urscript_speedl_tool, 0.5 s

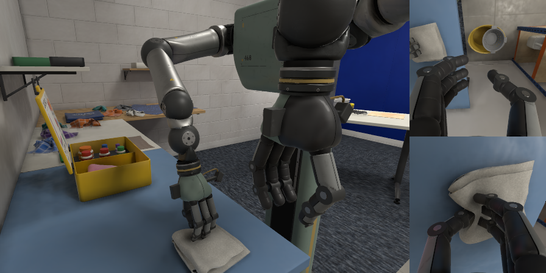R -11 385 489, 17 96 -21, 61 -27 -75, 6, tips 0 -12 144, 23 2 144, 0 12 147, -23 3 145. L 118 172 275, 1 100 0, 43 -1 -90, 31, tips 0 25 145, 23 -23 147, 0 -23 147, -23 -23 146. Base. Camera 412, 0 28 96, 100 -1 0

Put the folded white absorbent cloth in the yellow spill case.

speedl(in_tool([0.000, 0.038, -0.096, 0.15, 0.02, -0.01]), a=5) # right
rq_move(254) # right
set_thumb([0.000, 0.000, 0.000]) # right
set_index([0.000, 0.000, 0.000]) # right
set_middle([0.000, 0.000, 0.000]) # right
set_ring([0.000, 0.000, 0.000]) # right
speedl(in_tool([0.000, 0.000, 0.000, 0.00, 0.00, 0.00]), a=5) # left
rq_move(192) # left
set_thumb([0.000, 0.000, 0.000]) # left
set_index([0.000, 0.000, 0.000]) # left
set_middle([0.000, 0.000, 0.000]) # left
set_ring([0.000, 0.000, 0.000]) # left
set_base([0.000, 0.000, 0.000])
